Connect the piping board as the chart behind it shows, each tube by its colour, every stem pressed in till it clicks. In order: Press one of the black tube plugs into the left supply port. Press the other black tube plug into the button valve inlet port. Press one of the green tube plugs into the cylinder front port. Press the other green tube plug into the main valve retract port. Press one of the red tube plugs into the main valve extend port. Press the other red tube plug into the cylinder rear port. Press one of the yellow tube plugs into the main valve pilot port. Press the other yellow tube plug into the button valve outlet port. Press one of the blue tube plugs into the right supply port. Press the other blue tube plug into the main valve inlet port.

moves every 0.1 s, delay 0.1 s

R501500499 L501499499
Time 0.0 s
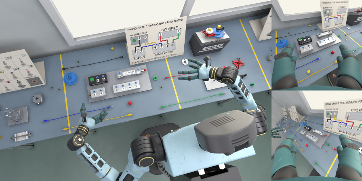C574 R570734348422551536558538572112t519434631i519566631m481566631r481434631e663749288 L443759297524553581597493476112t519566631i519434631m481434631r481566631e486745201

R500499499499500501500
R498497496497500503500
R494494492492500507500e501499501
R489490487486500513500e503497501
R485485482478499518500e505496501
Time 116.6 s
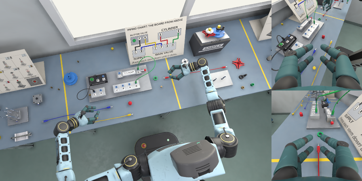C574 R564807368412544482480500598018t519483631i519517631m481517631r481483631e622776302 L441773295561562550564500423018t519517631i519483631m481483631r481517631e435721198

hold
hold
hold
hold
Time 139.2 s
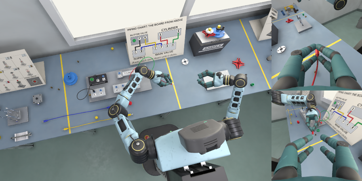C574 R603772347414546522525500597018t519483631i519517632m481517631r481483631e651796276 L554795351585552488473523407000t519504632i519493633m481494632r481511632e471768290

L449475487538498508500e444485457
L444485480540499513500
L442492475540501518500
L442496474538503523500
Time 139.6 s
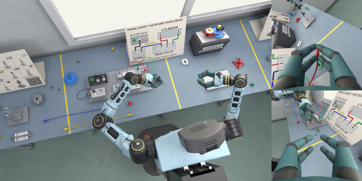C574 R603772347414546522525500597018t519483631i519517632m481517631r481483631e651796276 L535789347576562519469561427000t519504632i519493633m481494632r481511632e451763272

L443498475535504527500
L442499476531506531500
L440499477527507535500
L435498477522510539500
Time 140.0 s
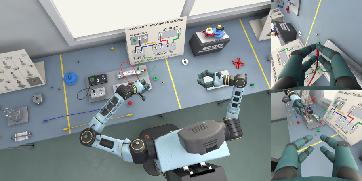C574 R603772347414546522525500597018t519483631i519517632m481517631r481483631e651796276 L516788340557571541445570454000t519504632i519493633m481494632r481510632e442755257

L430497477517511541500
L427496477511513541500
L428495482505513539500
L438495501499513535500
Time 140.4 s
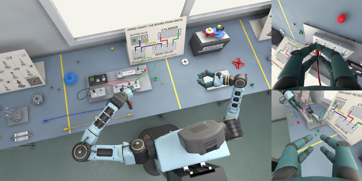C574 R603772347414546522525500597018t519483631i519517632m481517631r481483631e651796277 L491788332526582551412542477000t519504632i519493633m481494632r481510632e437742240

L451495525496512530500
L470497549493512524500e505530560
L484499563493510520500
L493503568495506513500
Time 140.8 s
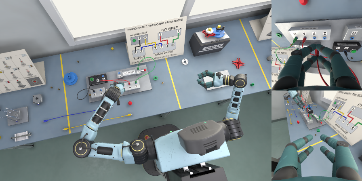C574 R603772347414546522525500597018t519483631i519517632m481517631r481483631e651796277 L474786342504589546401509492000t519504632i519493633m481494632r481510632e437743245

L498508564497503507500
L499518551
L500526536
L500521520501499501500
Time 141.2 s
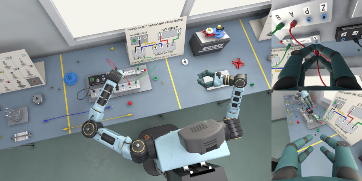C574 R603772347414546522525500597018t519483631i519517632m481517631r481483631e651796276 L472792364499591542400501496000t519504632i519493633m481494632r481510632e446753270

hold
L501504501
hold
hold
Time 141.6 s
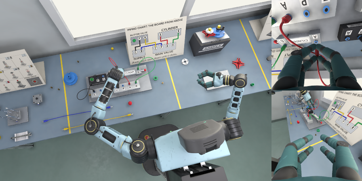C574 R603772347414546522525500597018t519483631i519517632m481517631r481483631e651796276 L472795367498590543400500496000t519504632i519493633m481494632r481510632e447754272

hold
hold
L501500500
hold
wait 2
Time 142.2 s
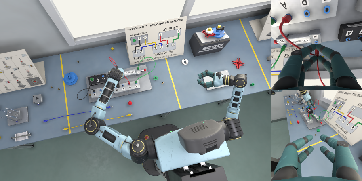C574 R603772347414546522525500597018t519483631i519517632m481517631r481483631e651796276 L473795367498590543400500496000t519504632i519493633m481494632r481510632e447754272

hold
hold
hold
hold
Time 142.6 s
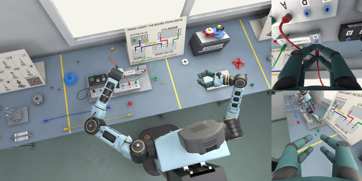C574 R603772347414546522525500597018t519483631i519517632m481517631r481483631e651796276 L473795367498590543400500496000t519504632i519493633m481494632r481510632e447754272

hold
L502508498
L502515498501500500500
L502517498
L501513499
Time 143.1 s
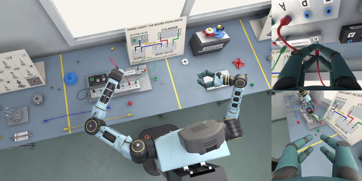C574 R603772347414546522525500597018t519483631i519517632m481517631r481483631e651796276 L473798367498590543400500496000t519504632i519493633m481494632r481510632e447755272

L501510499
L501510499
L500511499
L500512500
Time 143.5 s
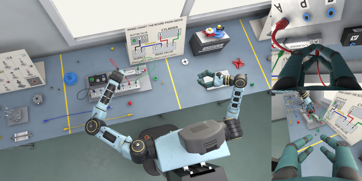C574 R603772347414546522525500597018t519483631i519517632m481517631r481483631e651796276 L473802367498590544400500496000t519504632i519493633m481495632r481510632e448756271

L499512501
L499513500
L499514499
L499515500
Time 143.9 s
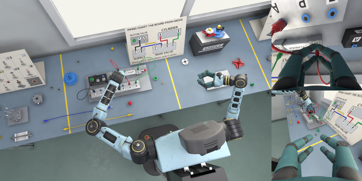C574 R603772347414546522525500597018t519483631i519517632m481517631r481483631e651796276 L474804367498589545400500496000t519504632i519493633m481495632r481510632e448757271

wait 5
L499507501
hold
hold
hold
hold
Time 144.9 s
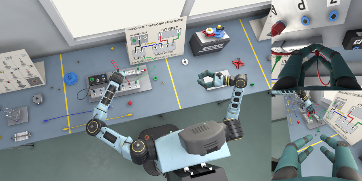C574 R603772347414546522525500597018t519483631i519517632m481517631r481483631e651796277 L474806367498589545400500496000t519504632i519493633m481495631r481510632e448758271

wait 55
L500502500499500500500t500493497i500512495m500509496r500489496
L500497499500500500500t500500498i500505496m500502498r500495497
L500496499t500509499i500495498m500493499r500503499
L501494498t500512499i500490498m500489499r500507499
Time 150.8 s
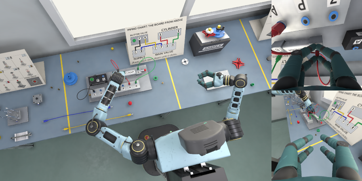C574 R603772347414546522525500597018t519483631i519517632m481517631r481483631e651796277 L474805367498589545400500496000t519506632i519493632m481494631r481510631e448758270

L502482487i500490500m500489500r500508500
L502469473
L503460457500499498500m500497500r500502500
L503460448500496495500i500499500m500499500
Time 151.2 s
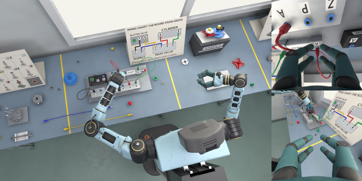C574 R603772347414546522525500597018t519483631i519517632m481517631r481483631e651796276 L474798361498589545400500495017t519516631i519484631m481483631r481517631e444754264

L505469446500488484500
L506479449498480474500
L506487455495476467500
L506491460492475466500
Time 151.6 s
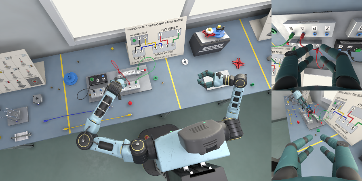C574 R603772347414546522525500597018t519483631i519517632m481517631r481483631e651796276 L476788345506589546403515483018t519517631i519483631m481483631r481517631e439748251

L507495463488474465500
L508499464484473465500
L508504466481474465500
L508508469479475467500
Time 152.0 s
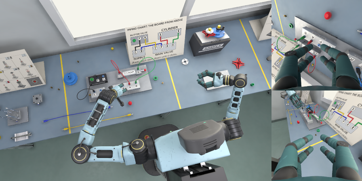C574 R603772347414546522525500597018t519483631i519517632m481517631r481483631e651796277 L478786331529587540427547451018t519517631i519483631m481483631r481517631e437739237

L507511471477476468500
L507513471475477469500
L507515470474478470500
L507517468473479470500
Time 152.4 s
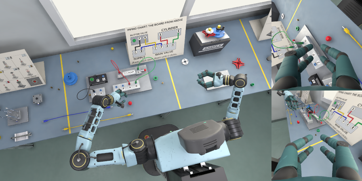C574 R603772347414546522525500597018t519483631i519517632m481517631r481483631e651796277 L481790320552580530467551420018t519517631i519483631m481483631r481517631e438733230

L506520465473480469500
L506523462474482468500
L507530461476484469500
L509536463478486471500
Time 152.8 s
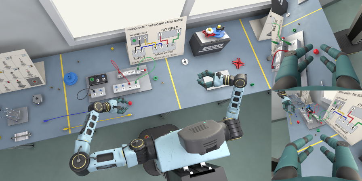C574 R603772347414546522525500597018t519483631i519517632m481517631r481483631e651796277 L484798307576562520508522403018t519517631i519483631m481483631r481517631e438730226

L510540473484490479500
L510539485491495488500
L507527493
L504513497
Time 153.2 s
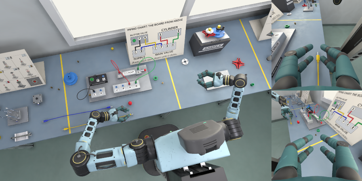C574 R603772347414546522525500597018t519483631i519517632m481517631r481483631e651796277 L488811298587545519522500402018t519517631i519483631m481483631r481517631e438737229

hold
hold
hold
L499506500500499500500
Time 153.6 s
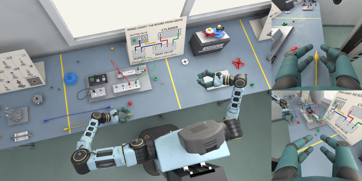C574 R603772347414546522525500597018t519483631i519517632m481517631r481483631e651796277 L488813298587545519522500402018t519517631i519483631m481483631r481517631e438737229

L498511500500498500500
L499515499
L500514499
L500510499
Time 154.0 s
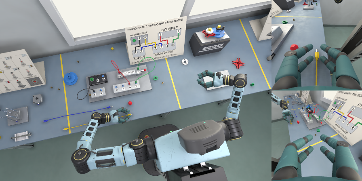C574 R603772347414546522525500597018t519483631i519517632m481517631r481483631e651796277 L488817298587545521523500403018t519517631i519483631m481483631r481517631e438740231

hold
hold
Lt500495500i500505500m500504500r500495500
hold
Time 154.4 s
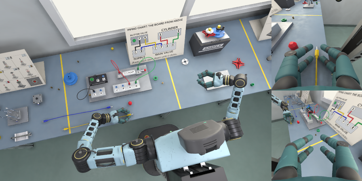C574 R603772347414546522525500597018t519483631i519517632m481517631r481483631e651796277 L488818298587545521523500403018t519517631i519483631m481483631r481517631e438741231

Lt500495500i500505500m500504500r500495500
Lt500495500i500505500m500505500r500495500
Lt500495500i500505500m500505500r500494500
Lt500495500i500505500m500505500r500494500
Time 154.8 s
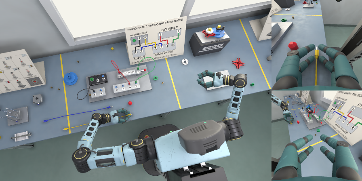C574 R603772347414546522525500597018t519483631i519517632m481517631r481483631e651796277 L488818298587545521523500403004t519510631i519489631m481487631r481513631e438741231

Lt500495500i500505500m500505500r500494499
Li500504500m500505500r500493499
Lt500499499i500503499m500502499r500495498
Lt500495498i500509496m500508497r500490496
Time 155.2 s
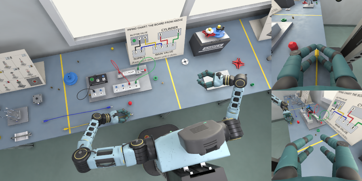C574 R603772347414546522525500597018t519483631i519517632m481517631r481483631e651796277 L488818298587545521523500403000t519506632i519492632m481491632r481510632e438741231

Lt500491496i500514493m500513494r500485493
Lr500485493
hold
hold
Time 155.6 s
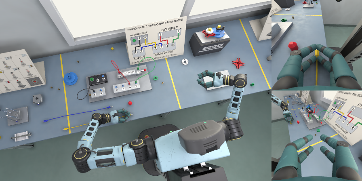C574 R603772347414546522525500597018t519483631i519517632m481517631r481483631e651796277 L488818298587545521523500403000t519505631i519494631m481492631r481509631e438741231

L500495499
L500488499
L501473500
L501462499r500486494
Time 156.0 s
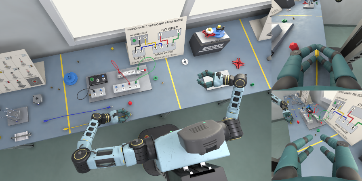C574 R603772347414546522525500597018t519483631i519517632m481517631r481483631e651796277 L488815298586546521523500403000t519505631i519494631m481492631r481509631e438738230

L501469499
L501483499
hold
hold
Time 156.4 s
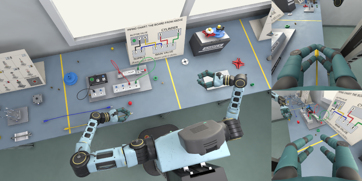C574 R603772347414546522525500597018t519483631i519517632m481517631r481483631e651796277 L488807298586546521523500403000t519505631i519494631m481492631r481509632e438733227

hold
hold
L493480497503500504500e504486486
L484460496507500510500
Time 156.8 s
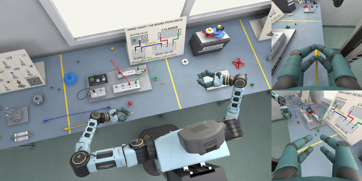C574 R603772347414546522525500597018t519483631i519517632m481517631r481483631e651796277 L487805298586546521523501403000t519505631i519494631m481492631r481509632e438732226

L478443494513501519500
L477437493517503526500
L478438496521508531500
L480446501523514532500
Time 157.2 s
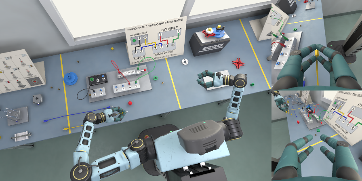C574 R603772347414546522525500597018t519483631i519517632m481517631r481483631e651797277 L479787296574562528519521404000t519505631i519494631m481492631r481509632e444719216

L484463514524520531500
L489480525523524529500
L492493532522527527500
L494499532521529526500
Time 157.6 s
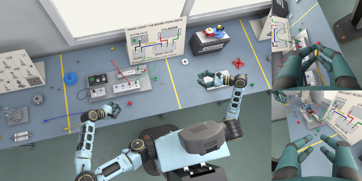C574 R603772347414546522525500597018t519483631i519517632m481517631r481483631e651797277 L474776302555577533482549415000t519505631i519494631m481492631r481509632e449713209

L495502531521532525500
L495503529520534525500
L494504528519535524500
L494504527518535523500
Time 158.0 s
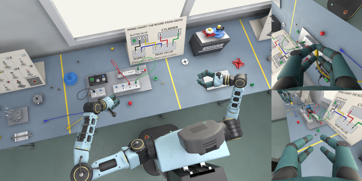C574 R603772347414546522525500597018t519483631i519517632m481517631r481483631e651797277 L471777313543584534437555445000t519505631i519494631m481492631r481509632e443720218

L493505527517535522500
L492506527516536521500
L491509528515537521500
L491511528515538521500
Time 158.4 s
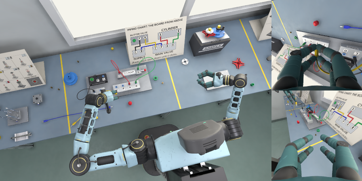C574 R603772347414546522525500597018t519483631i519517632m481517631r481483631e651797277 L468779323536587534409541490000t519505631i519494631m481492631r481509632e438730227

L491513528514537521500
L492515527513535519500
L494519526511534518500
L495523525510532517500
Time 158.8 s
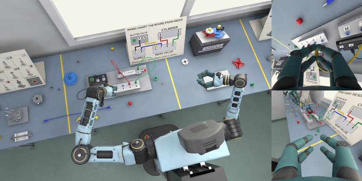C574 R603772347414546522525500597018t519483631i519517632m481517631r481483631e651797277 L464784335530589534411514542000t519505631i519494631m481492631r481509632e437743241

L499527521507523513500
L503529517505513508500
L504522510
hold
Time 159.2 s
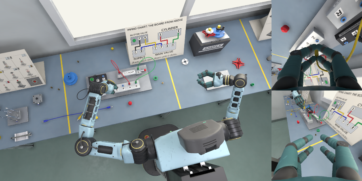C574 R603772347414546522525500597018t519483631i519517632m481517631r481483631e651797277 L464793341527590533421501561000t519505631i519494631m481492631r481509632e438748246

hold
hold
hold
hold
L500509499
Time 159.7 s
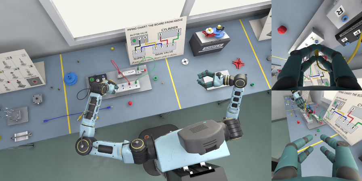C574 R603772347414546522525500597018t519483631i519517632m481517631r481483631e651797277 L464795342526590534421500561000t519505631i519494631m481492631r481509632e439750247

L500517500501500500500
L501519500
L501514500
L501511499
